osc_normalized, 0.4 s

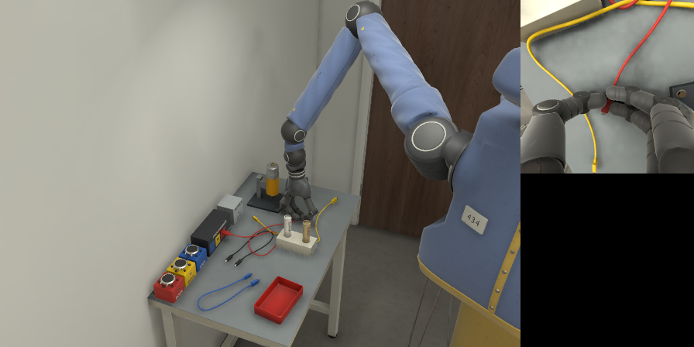R 58 -754 10, -2 15 -99, 15 -98 -15, 1, tips 0 -13 159, 15 7 158, -15 15 162. Base. Camera 1133 431 1243, -50 -67 -54, -79 61 -2

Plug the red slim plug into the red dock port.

[0.000, 0.000, 0.156, -0.007, 0.010, 0.001, 1.00, 0.000, 0.000, 0.000, 0.000, 0.000, 0.000, 0.000, 0.000, 0.000, 0.000, 0.000, 0.000]
